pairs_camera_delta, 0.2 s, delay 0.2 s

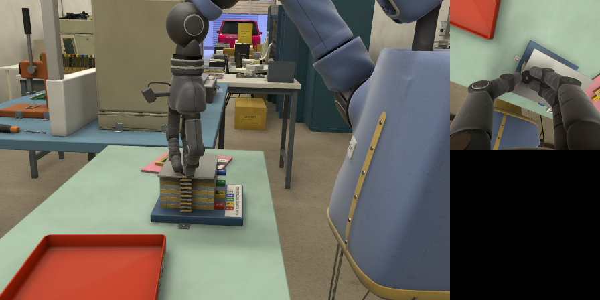R -76 28 788, -3 96 29, -36 -28 89, 13, tips 0 -18 175, 15 18 177, -15 18 177. Base. Camera 379, 3 -96 -29

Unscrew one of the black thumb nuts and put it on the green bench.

position x=+2 y=-1 z=+1 rotation rx=+1.2 ry=-43.7 rz=-13.3 grip=-13 thumb thumb_x=+0 thumb_y=+5 thumb_z=-2 index index_x=+0 index_y=-4 index_z=-2 middle middle_x=+0 middle_y=-4 middle_z=-1 | base forward=+0 left=+0 turn_left=+0.0
